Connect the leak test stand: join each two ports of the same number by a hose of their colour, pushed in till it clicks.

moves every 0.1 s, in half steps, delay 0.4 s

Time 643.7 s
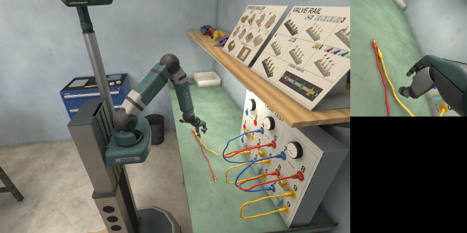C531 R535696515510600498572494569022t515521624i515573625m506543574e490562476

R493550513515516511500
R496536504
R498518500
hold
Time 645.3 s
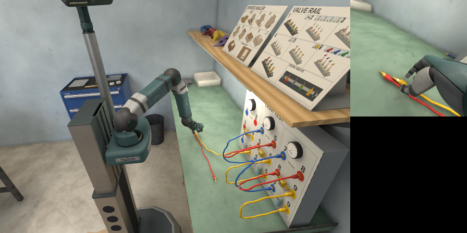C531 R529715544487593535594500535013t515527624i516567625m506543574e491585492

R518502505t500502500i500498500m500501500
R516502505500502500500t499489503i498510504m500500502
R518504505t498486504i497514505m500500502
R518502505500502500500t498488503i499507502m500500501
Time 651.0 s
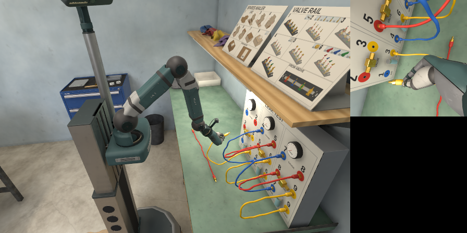C531 R567682484562535570520579443000t514540625i517552626m506544566e499560456

R529500482t506535483i507468482
R513502491t505533484i506470483m500500499
Rt504525489i504476489m500500497
Rt503521492i503480492
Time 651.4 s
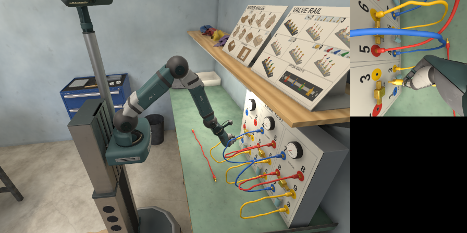C531 R581678472573537557498585448000t514540625i517552626m506544565e500559450

hold
hold
Rt502523492i502480491
Rm500500501
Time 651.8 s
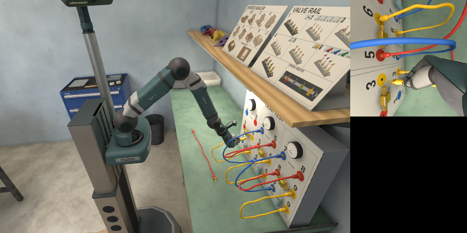C531 R585678470574537556497585448000t514541625i517552626m506545564e501560449

hold
Rt507524491i503481490
Rt508527489i504477488
Rt507499501i499505502
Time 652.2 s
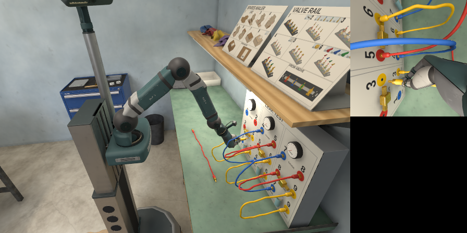C531 R585678470574537556498585448000t513542625i519548625m506545562e501560448

Rt507495501m500499503
Rm500498506
Rm500499508
Rt509522490i504481490m500501500
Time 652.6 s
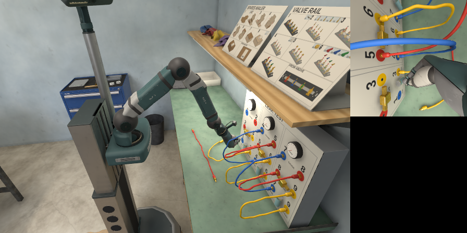C531 R585678470574537556498585448000t508548623i518543623m506545563e501560448

Rt508519492i503485492m500500497
Rt507509497i502495498m500500497
Rt506498501i500506503m500500497
Rt505495502i500509504m500500498
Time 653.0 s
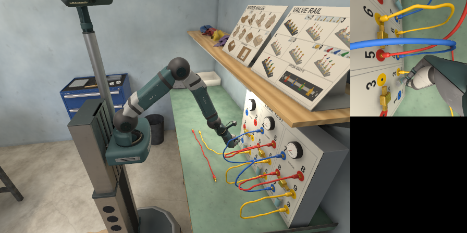C531 R585678470574537556498585448000t508545623i518545624m506544568e501560448

Rt504487503i499514505m500500502
Rt504477503i500524505m500499507
Rt504473502i501530504m500499508
Ri499522500m500500506
Rt501490500i498511498
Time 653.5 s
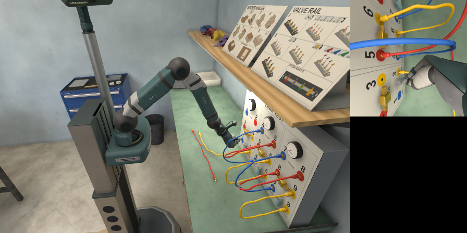C531 R585678470574537556498585448000t509549621i519543623m506545565e501560448

Rm500500502
Rt501499500i498501499
Rt501500500
hold
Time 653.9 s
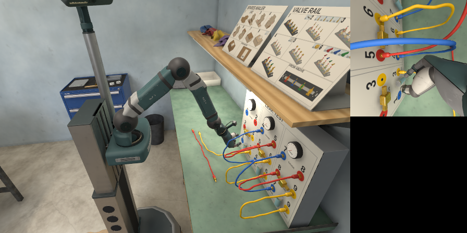C531 R585678470574537556498585448017t513524624i519569628m506544573e501560448

Ri499500500
Rt502500501
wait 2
R494504506
R482510523500494500500
R463514545496484498500
R446520564483462491500
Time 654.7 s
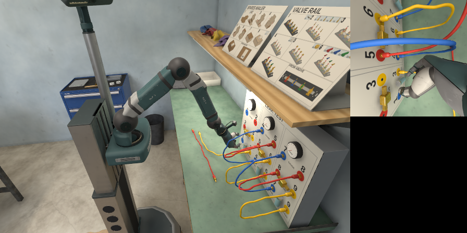C531 R585678470574537556498585448023t515520624i516573626m506544575e501560448

R437520575473446486500
R433518579469436482500
R434514583466434478500
R434512585466434476500
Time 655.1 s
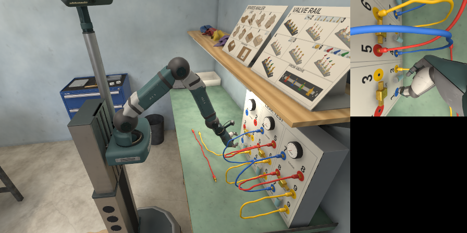C531 R582679473573537558499585447023t515521625i516573626m506544575e500560451

R434512585468434476500
R434514585468436476500
R434518585468436474500
R436524585468436472500
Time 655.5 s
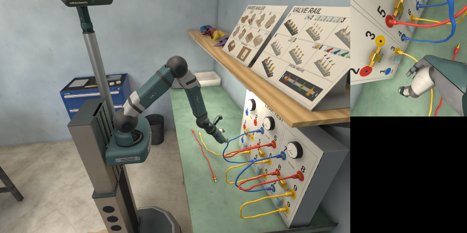C531 R567683491548544576535570437023t515521625i516573626m506544575e499561458

R436530585468436472500
R436536583470436470500
R438542581472438468500
R441552576472440468500
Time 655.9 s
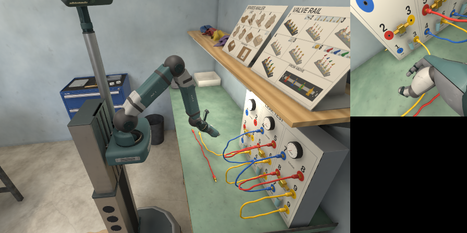C531 R553686508520557580572546449023t515521625i516573626m506544575e496562467

R449560566474446470500
R461564549480458475500
R474560530487472483500
R487546515
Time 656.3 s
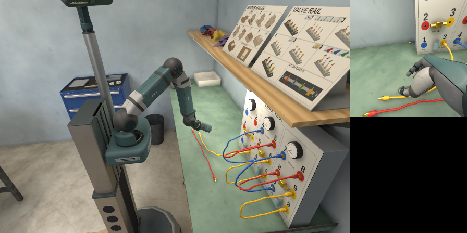C531 R540694524500572569596519480023t515521625i516573626m506544575e494568477

R494528506500496498500
hold
hold
R500502498
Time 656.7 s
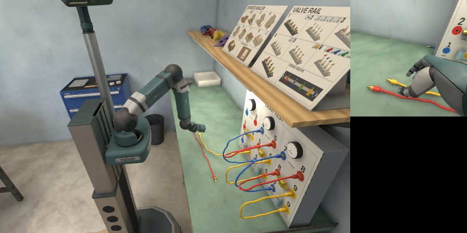C531 R531706534494583556600501510023t515521625i516573626m506544575e493579486

hold
hold
hold
R509506507t500506500i500494500
R515512517
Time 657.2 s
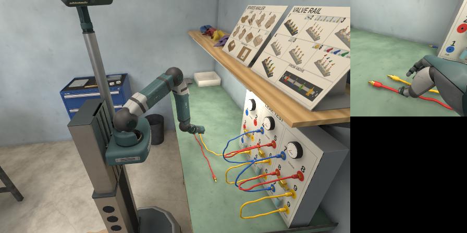C531 R531709534494583556599500511023t515521625i516573626m506544575e494582488

R524524524t500506500i500494500
R526532528t500505500i500494500
R520542521t500505500i500494500
R513544511t500505500i500494500
R506536504t499505500i500493500
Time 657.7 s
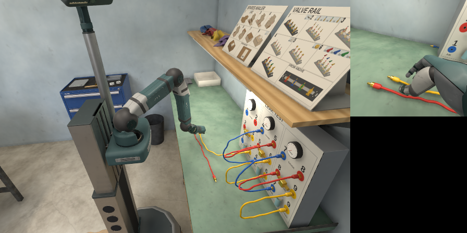C531 R533711537493583556599500511015t516525625i516568626m506544575e494583488

R502522500t499505500i500494500
R500512498t500505500i501493500
Rt500506499i501493499
R502506500t499506499i501493499
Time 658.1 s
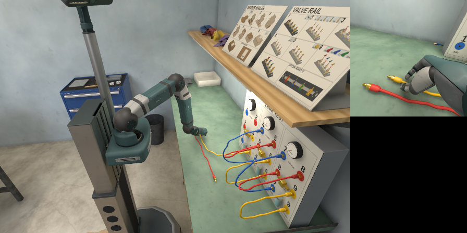C531 R536719541493583556599500511006t516531625i516561626m506544575e496592490

Rt499507499i501493498
R502506498506504500500
R500508498516512501500t499506498
R500510496528518502500t500509497i502490497m500500498
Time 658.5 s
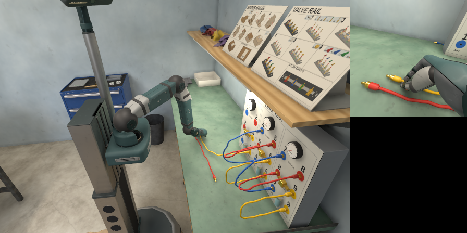C531 R536721540493583556599500511000t516535625i516555626m506544575e497594491

R498512494538522503500t500513495i502485495m500500497
R497512492544522501500m500500497
R497512492544520499500m500500497
R498512494538514499500m500500497
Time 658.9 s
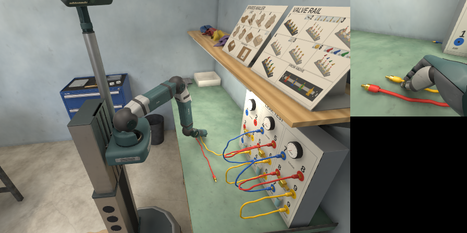C531 R536721541496578562600500506000t516536625i516554626m506544575e497595491

R500510496528510498500m500500497
R500506498516506499500m500500497
Rm500500497
Rm500500497
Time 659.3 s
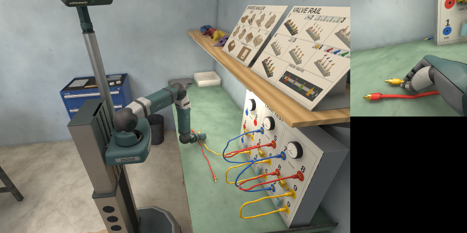C531 R536721540506557582600501492000t516534625i516552626m506544571e498605492

R500504498t500512497i502490497m500500497
Rt499510497i501492497
Rt499507498i501497499m500500501
Rt499501499i500505500m500500506
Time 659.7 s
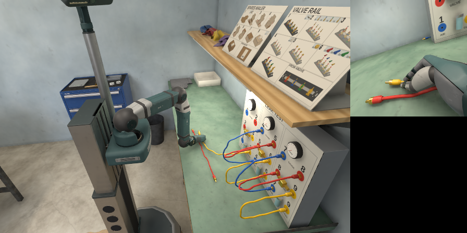C531 R536722540509549587599501489000t516534625i516552626m506544567e498611492

R500504500500500500500t499498499i499511500m500500509
Rt498498499i498512500m500500507
Rt498497499i498511498m500500504
Ri498509498m500500502
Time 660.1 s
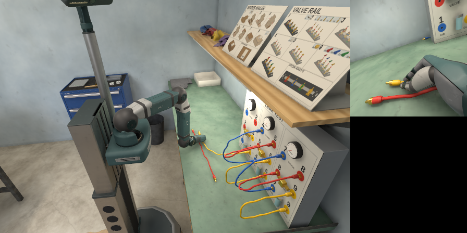C531 R536722540509549587599501489000t517533625i517551625m506544566e498611492

Ri499507499m500500502
Rt499500500
Rt499505499i500498500m500500499
Rt500509498i501492500m500500497
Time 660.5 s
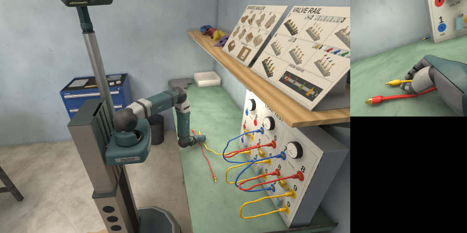C531 R536722540509548587599501489006t516532624i516562624m507543574e498611492

R500504496t500510498i501490499
R500504494m500500497
R499502492t500505499m500500497
R500502494m500500497
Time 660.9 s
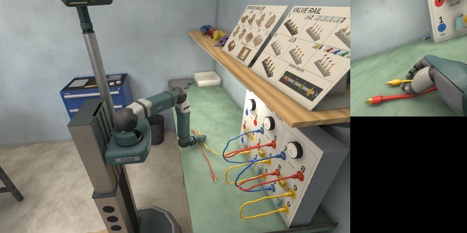C531 R536722540509548587599501489006t516533624i515565624m507543574e498611492

R500502496500500500500t499502500i500498500m500500497
Rt499498501i500501501m500500497
Rm500500497
Rt499500500m500500499
